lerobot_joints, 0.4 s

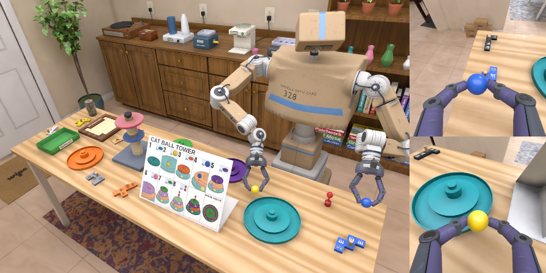R joints 80 17 -106 94 -24 -47 -155, 522 -27 827, 71 34 -61, 43 -90 0, 29, tips 0 -23 145, 0 23 146. L joints 22 41 -35 131 69 -94 80, 454 379 914, 75 18 -64, 24 -97 0, 29, tips 0 22 145, 0 -23 146. Torso joints 439. Base. Camera 1337 370 1754, -64 -51 -58, -57 82 -8
{"right_j1.pos": 79.8, "right_j2.pos": 17.0, "right_j3.pos": -106.3, "right_j4.pos": 94.3, "right_j5.pos": -23.9, "right_j6.pos": -47.5, "right_j7.pos": -154.6, "right_grip.pos": 23, "right_thumb_x.pos": 0.0, "right_thumb_y.pos": -22.8, "right_thumb_z.pos": 145.1, "right_index_x.pos": 0.0, "right_index_y.pos": 22.7, "right_index_z.pos": 145.7, "left_j1.pos": 21.5, "left_j2.pos": 40.7, "left_j3.pos": -35.4, "left_j4.pos": 131.0, "left_j5.pos": 69.4, "left_j6.pos": -93.6, "left_j7.pos": 79.7, "left_grip.pos": 23, "left_thumb_x.pos": 0.0, "left_thumb_y.pos": 22.1, "left_thumb_z.pos": 145.2, "left_index_x.pos": 0.0, "left_index_y.pos": -23.4, "left_index_z.pos": 146.0, "t1.pos": 439.3, "forward.pos": 0.0, "left.pos": 0.0, "turn_left.pos": 0.0}

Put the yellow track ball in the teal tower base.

{"right_j1.pos": 81.4, "right_j2.pos": 8.7, "right_j3.pos": -109.8, "right_j4.pos": 88.6, "right_j5.pos": -21.7, "right_j6.pos": -42.9, "right_j7.pos": -155.1, "right_grip.pos": 11, "right_thumb_x.pos": 0.0, "right_thumb_y.pos": 5.3, "right_thumb_z.pos": 132.0, "right_index_x.pos": 0.0, "right_index_y.pos": -18.3, "right_index_z.pos": 123.8, "left_j1.pos": 21.3, "left_j2.pos": 40.4, "left_j3.pos": -35.3, "left_j4.pos": 130.9, "left_j5.pos": 69.7, "left_j6.pos": -93.4, "left_j7.pos": 79.3, "left_grip.pos": 11, "left_thumb_x.pos": 0.0, "left_thumb_y.pos": -5.5, "left_thumb_z.pos": 132.7, "left_index_x.pos": 0.0, "left_index_y.pos": 19.4, "left_index_z.pos": 122.0, "t1.pos": 440.3, "forward.pos": 0.0, "left.pos": 0.1, "turn_left.pos": 0.0}
